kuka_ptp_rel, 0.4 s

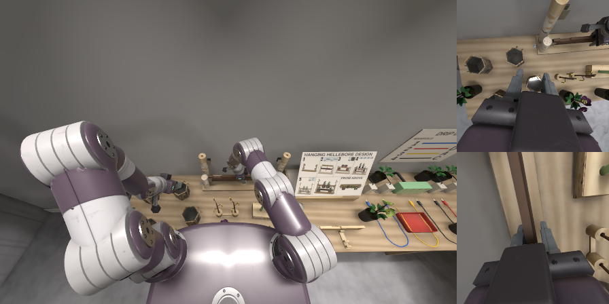R joints -21 84 -4 79 145 -32 -39, 490 -100 919, 2 -32 -95, -100 -1 -2, 32. L joints 28 -5 48 128 -56 -24 15, 341 253 1152, 48 -13 -87, -25 -97 0, 40. Torso joints 934. Base. Head 0 52. Camera 18 2 1804, 62 0 -79, 0 -100 0

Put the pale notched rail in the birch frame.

R: PTP_REL {A1 -1.19, A2 -5.79, A3 0.13, A4 4.53, A5 1.32, A6 -1.11, A7 -0.57}
